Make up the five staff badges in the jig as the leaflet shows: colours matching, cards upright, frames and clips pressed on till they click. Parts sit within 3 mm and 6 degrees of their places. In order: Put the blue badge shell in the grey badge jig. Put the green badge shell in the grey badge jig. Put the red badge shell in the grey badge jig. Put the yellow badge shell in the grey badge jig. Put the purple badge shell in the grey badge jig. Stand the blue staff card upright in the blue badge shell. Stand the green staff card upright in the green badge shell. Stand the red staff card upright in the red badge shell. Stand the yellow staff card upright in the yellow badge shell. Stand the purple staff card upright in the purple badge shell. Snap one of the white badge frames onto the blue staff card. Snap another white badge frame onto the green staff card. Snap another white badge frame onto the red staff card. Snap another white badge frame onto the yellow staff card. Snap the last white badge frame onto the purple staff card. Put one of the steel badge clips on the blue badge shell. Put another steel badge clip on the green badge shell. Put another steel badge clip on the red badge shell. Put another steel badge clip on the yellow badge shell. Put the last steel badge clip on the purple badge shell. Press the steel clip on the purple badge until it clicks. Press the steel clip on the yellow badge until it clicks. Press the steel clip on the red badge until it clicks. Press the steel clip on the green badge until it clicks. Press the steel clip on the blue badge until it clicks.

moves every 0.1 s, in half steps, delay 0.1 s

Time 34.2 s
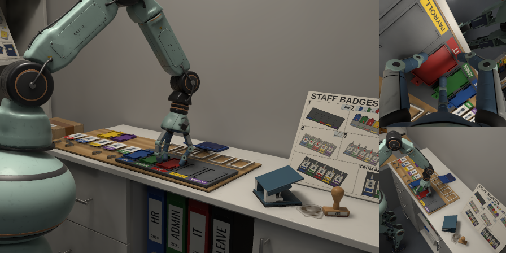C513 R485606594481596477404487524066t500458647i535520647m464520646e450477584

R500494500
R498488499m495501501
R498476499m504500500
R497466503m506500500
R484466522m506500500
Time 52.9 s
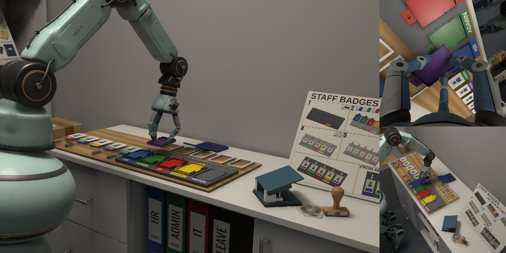C513 R478597620481595476403485516046t500465646i521512644m473521646e444477592

R561500417
R562500414
R561500416
R561500416498502499500
R561500417
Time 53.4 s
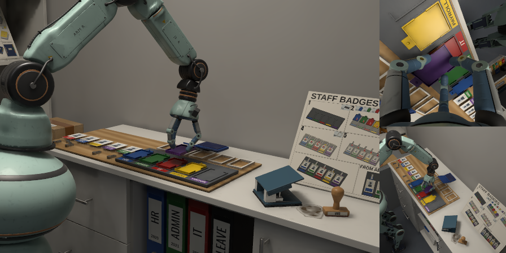C513 R495597597481595477403485517046t500465646i521512644m473521646e452477582

R563500416
R560504419
R557510422
R543522437499502497500
R532530456
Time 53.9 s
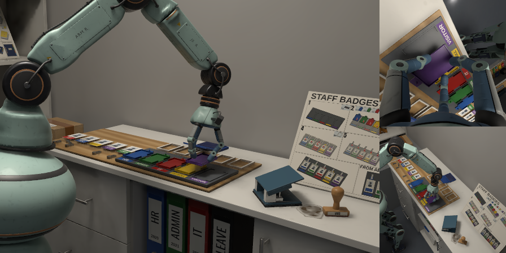C513 R512600573481595477403485519046t500465646i521512644m473521646e461481572

R519526477
R506518494
R500510500
hold
hold
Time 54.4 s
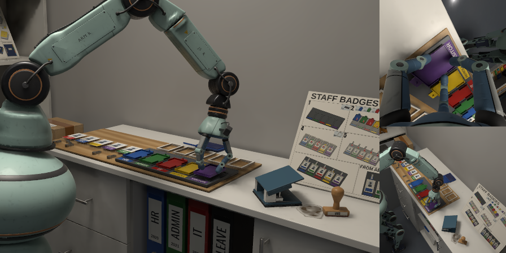C513 R514604570482595476403486519046t500465646i521512644m473521646e464485571

hold
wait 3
R502502505508504503500
R503502510513506505500
R502504505509506503500
R501506503
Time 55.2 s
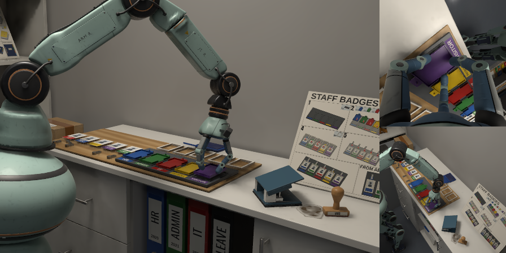C513 R515604572479596482404483521046t500465646i521512644m473521646e465485570

R500506500
R500506500
R499504496
R500502494
R501502496494500498500
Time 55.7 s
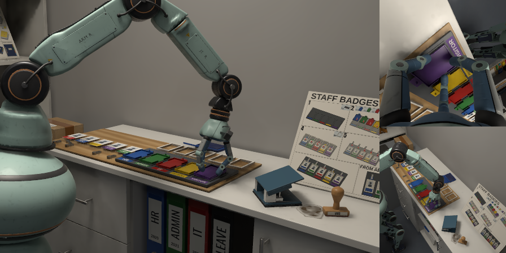C513 R515606571479596483404483522046t500465646i521512644m473521646e466486570

R499504502489500496500
R499504504489500496500
R499502504492500497500
hold
hold
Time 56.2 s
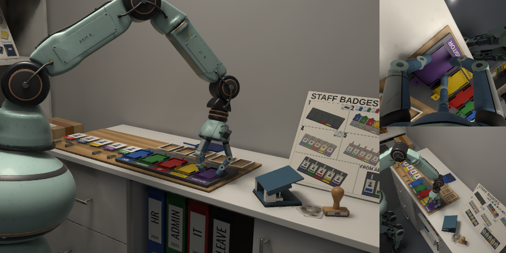C513 R515607572481595476404487523045t500466646i521512644m472521646e465487572

hold
Ri501501500m506493498
Rt500502499i506503501m502495499
Rt500498500i510506502m497498500
Rt500496500i511506502m495499500
Ri508505502m494499501
hold
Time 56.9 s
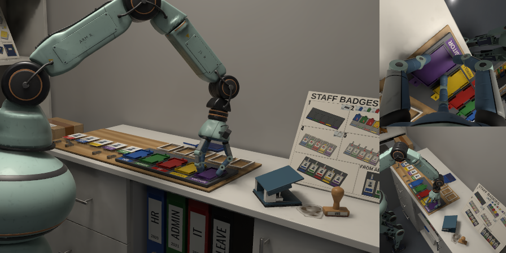C513 R514607572481595476404487523055t500463646i530517646m470519646e465487572

Rm495500501
R500500500m495500501
Rm495500501
R501498498m495500501
R499494497
R498490499
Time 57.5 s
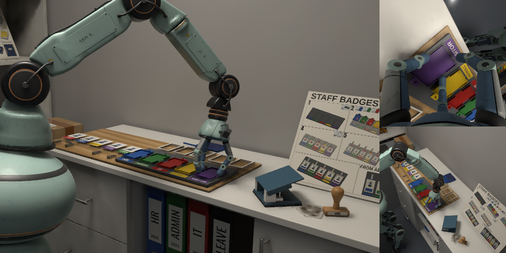C513 R514605571481595476404487523061t500462646i533519647m465518647e465486572

R498482499m500501500
R500470500m502501499
R488464509m503500499
R470468525
R448478545500498500500m501500500
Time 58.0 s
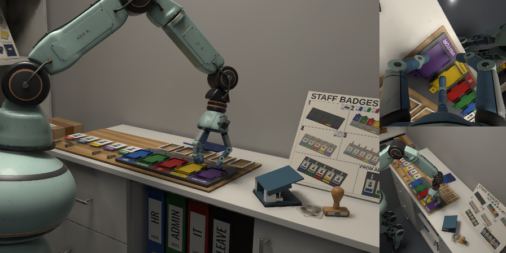C513 R511598574482595476404487523060t500462646i533519647m467519646e460480572

R432490561
R421498568499498502500
R419500567501498503500
R418500571
R421500570502498501500
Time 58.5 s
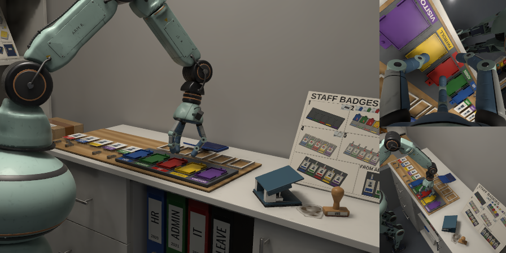C513 R488597594482595476403487521060t500462646i533519647m467519646e449473581

R420500572
R421500570501498503500
R421500568
R421502568
R421500570502498501500
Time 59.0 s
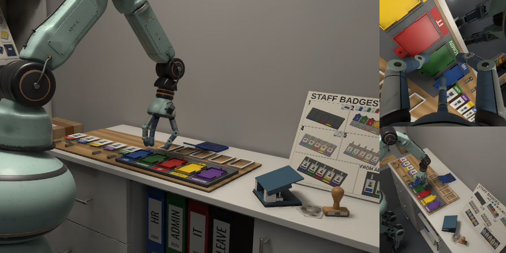C513 R469597611482595476403486519060t500462646i533519647m467519646e438470589

R418500571
R421500570501498503500
R421500570
R421500570
R421500568502498501500
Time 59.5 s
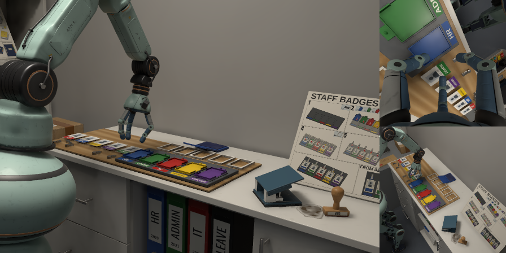C513 R444597632482595475402486517060t500462646i533519647m467519646e428471598

R419500569
R419500569501498503500
R421500570
R421500570
R419500569502498501500
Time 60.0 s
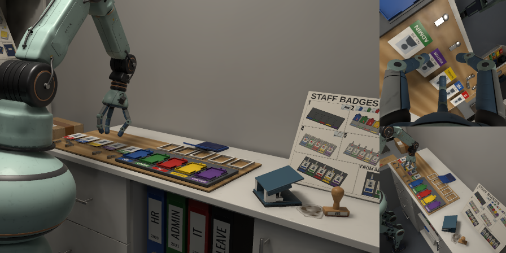C513 R424597649482595475402486516060t500462646i533519647m467519646e418474607

R419502569
R421502568501498503500
R427504563
R436514556
R451526544502498501500
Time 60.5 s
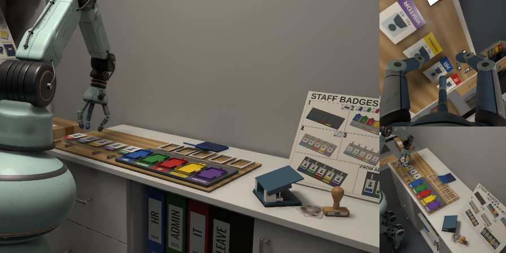C513 R404598667482595475402485514060t500462646i533519647m467519646e408481617

R469530527
R487522512
R497512503
R500506500
hold
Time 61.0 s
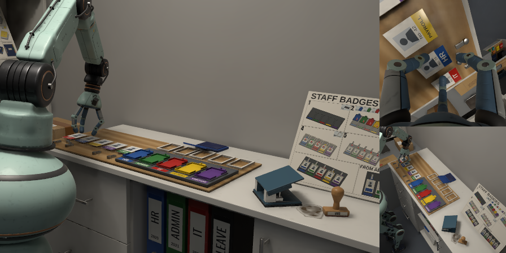C513 R399603671482595476402485513060t500462646i533519647m467519646e406486621

hold
hold
R501512498500502500500
R499522496
R501522498500502500500
R500516500500502500500
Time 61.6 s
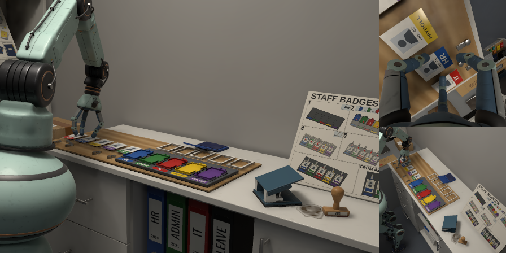C513 R399607670482595476402485514060t500462646i533519647m467519646e407488622

R500510500
R500506500
hold
hold
hold
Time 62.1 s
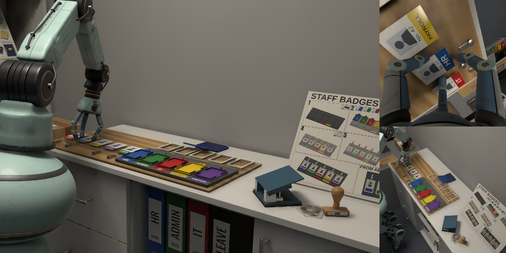C513 R399609670482595476402485515060t500462646i533519647m467519646e407489623

Rt500510500i491495500m509495500
Rt500503499i496497499m504498499
Rt500507499i491495498m509495498
Rt500506498i491495497m509494497
hold
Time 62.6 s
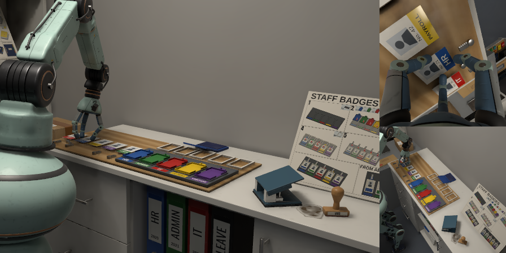C513 R399609670482595476402485515045t500467646i524514645m474517646e407488623

Rt500506499
hold
hold
hold
R500498500
R500496500
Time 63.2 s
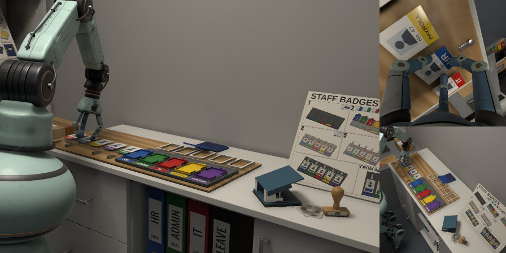C513 R399609670482595476402485515041t500468646i520511644m475518646e407488623

R500492500
R500484500
R500474500
R503466497
R519460483
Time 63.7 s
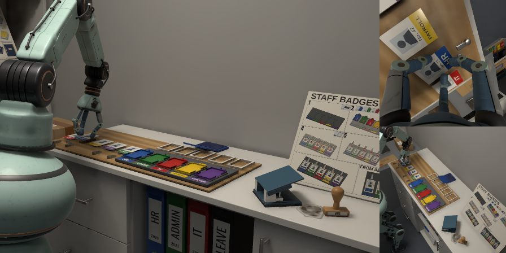C513 R400603670482595476402485515041t500468646i520511644m475518646e407485620

R537462466
R556476448498502499500
R567490436
R569498435498502499500
R572500434498504499500
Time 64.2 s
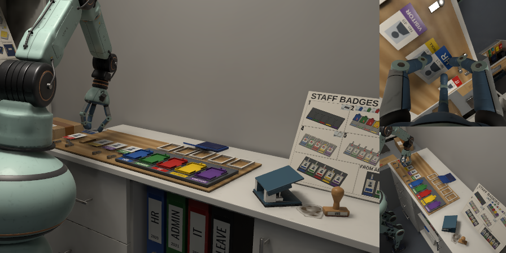C513 R413597658481595476402485516041t500468646i520511644m475518646e414476611

R574500433
R572500434498502499500
R572500434496502499500
R572500434496502499500
R574500433499502497500
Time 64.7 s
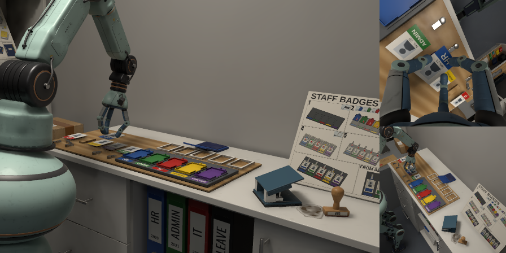C513 R432597639481595475403485519041t500468646i520511644m475518646e423472602

R572500434499502497500
R569502437498502499500
R563506441498502499500
R551518452
R538528465499502497500
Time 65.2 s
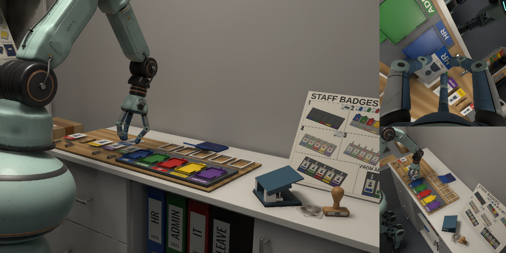C513 R452599621480595475403486521041t500468646i520511644m475518646e432471595

R521526482
R506516494498500499500
R500508500
hold
hold
